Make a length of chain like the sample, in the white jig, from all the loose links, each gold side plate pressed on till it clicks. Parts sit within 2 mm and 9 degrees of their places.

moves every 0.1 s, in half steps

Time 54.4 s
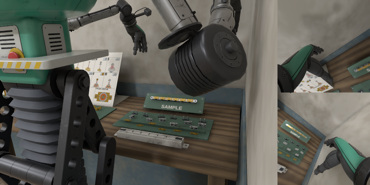C516 R562510418500600500541501591096t515488623i521606624m504606625r487607622l472604602e528515337 L502525514500600500457500409096t515512623i521394624m504394625r487393622l472396602e411492463

hold
Rm500498500
Ri498500500m500481499r500489501l500498501
Ri496500500m500456485r500458494l502476507
Ri495500500m502445462r502436467l506446496
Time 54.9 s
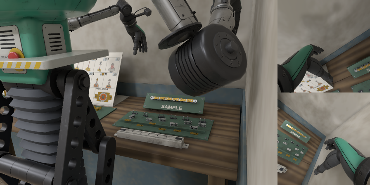C516 R562510418500600500541501591086t515488623i518605624m504573618r487578620l473590608e528515337 L502525514500600500457500410096t515512623i521394624m504394625r487393622l472396602e411492463

Rm502458456r503449447l507439468
Ri498500500m502482468r502476456l505461455
Rl501489465
Rm500499494l500501483
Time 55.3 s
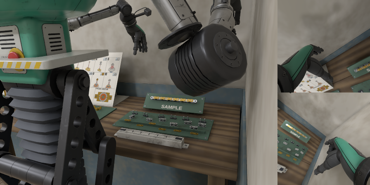C516 R562510418500600500541501591072t515488623i516605624m506544578r490539570l478539564e528515337 L502524514500600500457500410096t515512623i521394624m504394625r487393622l472396602e411492463

Ri500499500m500500496r500501495
R500498500t500506501i500494501 L500474500
R500496500t500511501i500489501l501500499 L500436500
R500492500t500512501i499485498 L500404500
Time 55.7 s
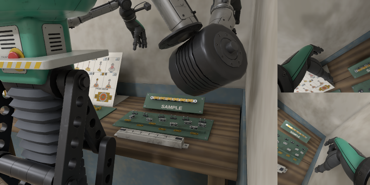C516 R562510418499600500541501591059t515496624i516596625m506544575r490540566l479539560e529515337 L502517514501600500457500410096t515512623i521394624m504394625r487393622l472396602e412490464

R500492500t500511499i499486492 L500398498
R500492500t500511494i500487485 L500396500
R500494500t500513485i501489485 L502396498
R500494500t501511484i502490491 L500420500
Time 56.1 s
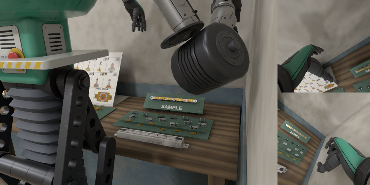C516 R562508418499600500541501591034t516512615i516578609m506544575r490540566l479539560e530514337 L502496513501600500457501410096t515512623i521394624m504394625r487393622l472396602e415482467

Rt501508488i502490497 L500462500
Rt501510495i501490500
Rt501510498i501489500
Rt501512499i500495499
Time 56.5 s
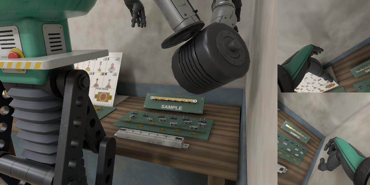C516 R562508418499600500541501591016t517524607i517565608m506544574r490540566l479539560e530514338 L502494514500600500457500410096t515512623i521394624m504394625r487393622l472396602e416480468

Ri501495500
hold
Rt499498500i500498499
Rt500502498i501492496m500500498r500500498l500500498
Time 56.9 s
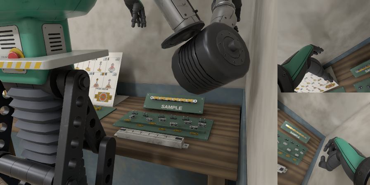C516 R562508418500600500541501591009t517529606i518562607m506544574r490540566l479539560e530514338 L502494514500600500457500410096t515512623i521394624m504394625r487393622l472396602e416480468

Rt500501500i500499500m501500500r501500500l500500499 B497503500
Ri500499500m500500501r500500501 B492509500
R496498498t500501501i499504502m500500501r500500501l500500501 B486516500
B480522500
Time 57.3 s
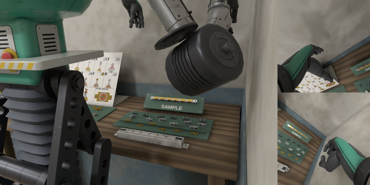C516 R558509417499600499541501591006t517531606i518561607m506544574r490540566l479539559e526514336 L498494512500600500457500410096t515512623i521394624m504394625r487393622l472396602e412480467

B475528499
B470533499
B467536499
L498498500 B465538500
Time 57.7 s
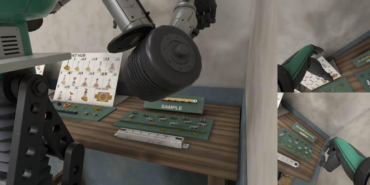C516 R539508411499600500542501591006t517532606i518562608m506544574r490540566l479539560e509514331 L480494506500600500457500410096t515512623i521394624m504394625r487393622l472396602e396480462

B464539500
B464539499
B466538499
B469535499
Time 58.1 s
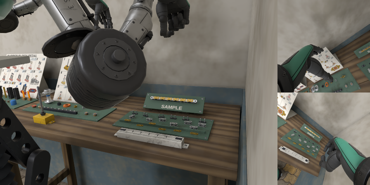C516 R519508404500600500542500591006t517532606i518562608m506544574r490540566l479539560e489514325 L459493500500600500457500410096t515512623i521394624m504394625r487393622l472396602e376480456

B472531500
B477525500
B483519500
B489511500
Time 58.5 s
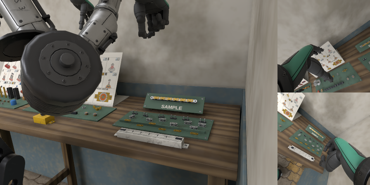C516 R506508400500600500542500591006t517532606i518562608m506544574r490540566l479539560e476514320 L447493496501600500457501410096t515512623i521394624m504394625r487393622l472396602e363480451

hold
hold
hold
hold
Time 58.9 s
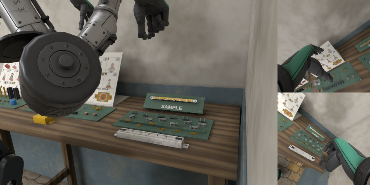C516 R507508400499600500542501591006t517532606i518562608m506544574r490540566l479539560e474514320 L448494496500600500457500410096t515512623i521394624m504394625r487393622l472396602e361480451

hold
hold
hold
hold
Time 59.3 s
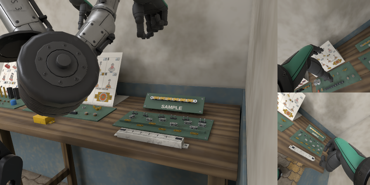C516 R506508400500600500542500591006t517532606i518562608m506544574r490540566l479539560e474514320 L447493496500600500457500410096t515512623i521394624m504394625r487393622l472396602e361480451

hold
hold
R500506500e502506498 L500506500e504512496
R498516500e503514494 L498518500e507528493
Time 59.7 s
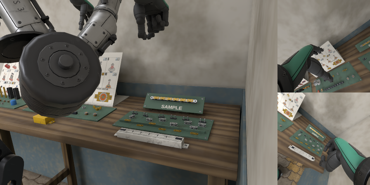C516 R507509400500600500542501591006t517532606i518562608m506544574r490540566l479539560e474515320 L447494496500600500457500410096t515512623i521394624m504394625r487393622l472396602e361480451

R498532500e503528494 L498532498e509546491
R500542500e503538494 L500542500e509554493
R500554500e501544492 L500554500e509562491
R500554500e499546492 L502556500e507562493
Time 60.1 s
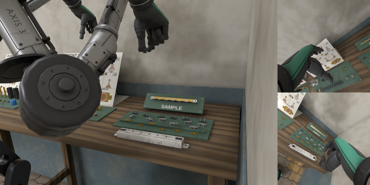C516 R506519400499600499542501591006t517532606i518562608m506544574r490540566l479539560e474521318 L447504496500600500457500410096t515512623i521394624m504394625r487393622l472396602e363491449

R500548500e500544496 L500548500e507556495
R500542500e502542498 L500544502e506552497
R500542500e504542498 L498542502e506552499
R500544500e504544500 L500544500e506554499
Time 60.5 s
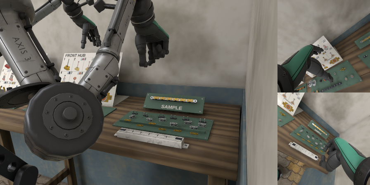C516 R506528400499600499542501591006t517532606i518562608m506544574r490540566l479539560e474530317 L447514496500600500457500410096t515512623i521394624m504394625r487393622l472396602e364502448

R500544500e504546500 L500546498e508554499
R500544500e502544500 L502544500e508554499
R500544500e502544500 L500544500e508552501
R500544500e504544500 L500544500e508552501
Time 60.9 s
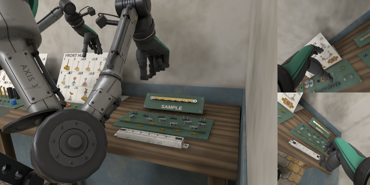C516 R507537400499600500542501591006t517532606i518562608m506544574r490540566l479539560e474539317 L447523496500600500457500410096t515512623i521394624m504394625r487393622l472396602e365514448

R500544500e504544500 L498546500e508556501
R500544500e502544500 L500544500e508556501
R500544500e502544500 L500544500e508556501
R498544500e502544500 L500542498e510556501
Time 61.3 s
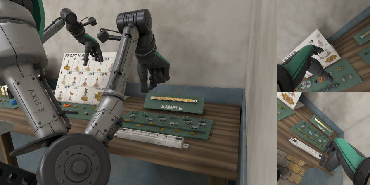C516 R507546401499600500542501591006t517532606i518562608m506544574r490540566l479539560e475548317 L447532496500600500457500410096t515512623i521394624m504394625r487393622l472396602e367525448

R498540500e504544500 L500540498e512556501
R500532498e509542505 L500530500e514552504
R500520498e509530505 L498518500e514538502
Re506512501 Le510520497
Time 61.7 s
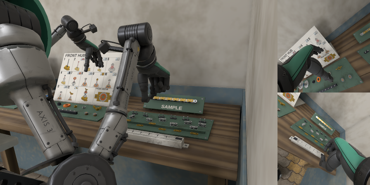C516 R506552400499600500542501591006t517532606i518562608m506544574r490540566l479539560e476557317 L447538496500600500457500410096t515512623i521394624m504394625r487393622l472396602e369536448

L500498498
hold
hold
hold
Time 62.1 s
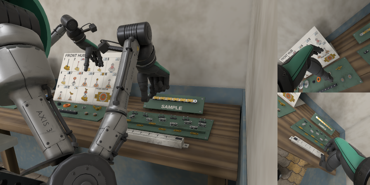C516 R506552400500600500542500591006t517532606i518562608m506544574r490540566l479539560e476557317 L447537496500600500457500410096t515512623i521394624m504394625r487393622l472396602e370536448

hold
R500500504
R497498512502496500500
R491494525504492498500
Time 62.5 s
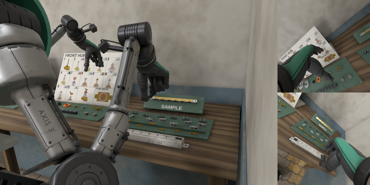C516 R506552402499600500540500592006t517532606i518562608m506544574r490540566l479539560e477556317 L447537496500600500457500410096t515512623i521394624m504394625r487393622l472396602e370536448

R485490541506486499500
R480486556508482499500e536486520
R474484570508476499500e548478524
R467482579510472497500e553474530
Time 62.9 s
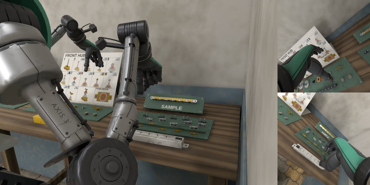C516 R502549414500600505527495596006t517532606i518562608m506544574r490540566l479539560e484554322 L447538496500600500457500410096t515512623i521394624m504394625r487393622l472396602e370536448

R460482584510470497500e554468536
R454484583508468497500e558460537
R453488579506468497500e560450535
R456496571502472496500e561442531
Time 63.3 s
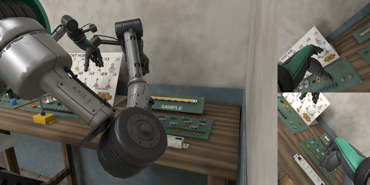C516 R493546430501600509506491599006t517532606i518562608m506544574r490540566l479539560e496546329 L447538496500600500457500410096t515512623i521394624m504394625r487393622l472396602e370536448

R465504562500476498500e559434527 L500500500
R480514550498480498500e554426518
R496522538496486500500e549420510
R515528524492494499500e544412501
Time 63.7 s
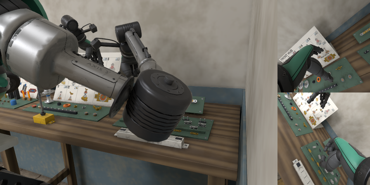C516 R490549439502600506494494600006t517532606i518562608m506544574r490540566l479539560e507531334 L447538496500600500457500410096t515512623i521394624m504394625r487393622l472396602e370536448

R539532510492500499500e535412492
R561532499492508499500e526416481
R578530485494516499500e519414472
R591526474494522499500e512418465
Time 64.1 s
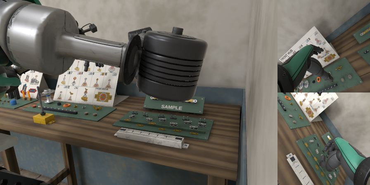C516 R502556438503600499501501600006t517532606i518562608m506544574r490540566l479539560e513514332 L447538496500600500457500410096t515512623i521394624m504394625r487393622l472396602e370536448

R601522463496526502500e505428460
R604516455498528502500e498438462
R602514449500530502500
R597506447502528500500
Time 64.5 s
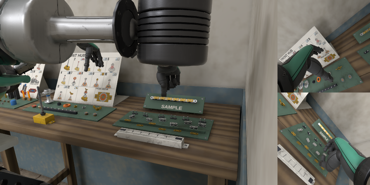C516 R523559429502600498520502598006t517532606i518562608m506544574r490540566l479539560e513501324 L447537496500600500457500410096t515512623i521394624m504394625r487393622l472396602e370536448

R584506447504526500500
R572502452504524502500
R557502458504520502500e489484473 Le500500500
R542502469502514500500
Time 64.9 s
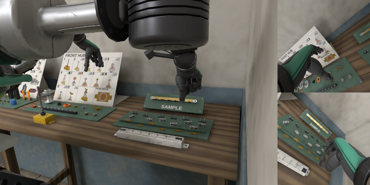C516 R537560420500600500535500594006t517532606i518562608m506544574r490540566l479539560e511495317 L447538496500600500457500410096t515512623i521394624m504394625r487393622l472396602e370536448

R526498481502508500500
hold
R502500498500502500500
hold
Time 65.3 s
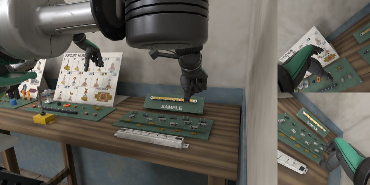C516 R539560418500600500538500593006t517532606i518562608m506544574r490540566l479539560e510495315 L447538496500600500457500410096t515512623i521394624m504394625r487393622l472396602e370536448

hold
hold
hold
R499506510498500500500
R496512522498500502500
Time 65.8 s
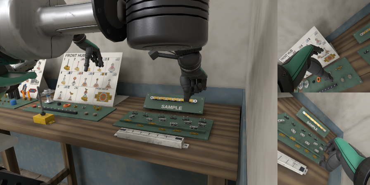C516 R539561419500600500538500593006t517532606i518562608m506544574r490540566l479539560e510495316 L447538496500600500457500410096t515512623i521394624m504394625r487393622l472396602e370536448

R493526543498502502500
R493538562500504500500
R491550581500504500500
R490556591500504500500
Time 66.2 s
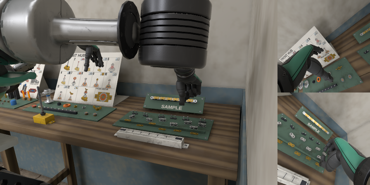C516 R537569433499600499540502592006t517532606i518562608m506544574r490540566l479539560e514503326 L447538496500600500457500410096t515512623i521394624m504394625r487393622l472396602e370536448

R487564597500504498500
R487568595500506498500
R488568587
R489560575502504498500
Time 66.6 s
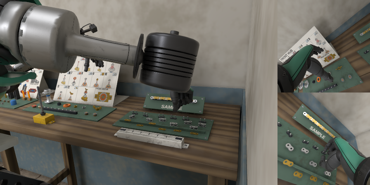C516 R535582451499600498542502591006t517532606i518562608m506544574r490540566l479539560e514515345 L447538496500600500457500410096t515512623i521394624m504394625r487393622l472396602e370536448

R492546553502504498500
R494532534
R498516516
hold
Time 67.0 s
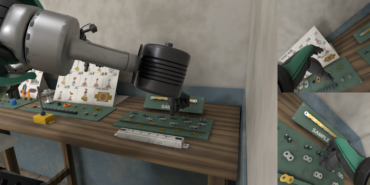C516 R534588457499600499544501590006t517532606i518562608m506544574r490540566l479539560e512521354 L447538496500600500457500410096t515512623i521394624m504394625r487393622l472396602e370536448

hold
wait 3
R498502500
R496506502
R494510503
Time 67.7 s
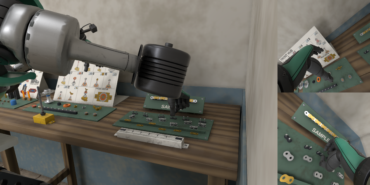C516 R534589457499600499544501590006t517532606i518562608m506544574r490540566l479539560e512521354 L447538496500600500457500410096t515512623i521394624m504394625r487393622l472396602e370536448

R494510503
R496510504
R496510502
R498512502
